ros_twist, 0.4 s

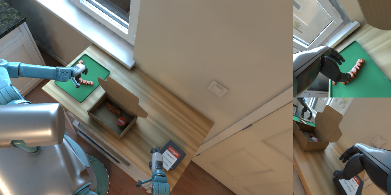R 389 -242 143, 15 30 -94, 76 58 30, 40, tips 15 19 124, 21 74 125, 4 74 125. L 396 383 73, 5 2 -100, -92 -39 -6, 44, tips 15 -17 125, 21 -76 126, 4 -76 125. Base. Camera 111 -280 1318, 36 23 -90, 75 -65 13

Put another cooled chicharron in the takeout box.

right_twist: {linear: {x: 0.000, y: 0.000, z: 0.000}, angular: {x: 0.00, y: 0.00, z: 0.00}}
right_gripper: {position: 0.040}
right_thumb: {thumb_x: 0.000, thumb_y: 0.000, thumb_z: 0.000}
right_index: {index_x: 0.000, index_y: 0.000, index_z: 0.000}
right_middle: {middle_x: 0.000, middle_y: 0.000, middle_z: 0.000}
left_twist: {linear: {x: 0.000, y: -0.008, z: -0.065}, angular: {x: 0.00, y: 0.00, z: 0.08}}
left_gripper: {position: 0.050}
left_thumb: {thumb_x: 0.001, thumb_y: 0.007, thumb_z: 0.000}
left_index: {index_x: 0.000, index_y: -0.006, index_z: 0.002}
left_middle: {middle_x: 0.000, middle_y: -0.008, middle_z: 0.003}
cmd_vel: {linear: {x: 0.000, y: 0.000}, angular: {z: 0.000}}
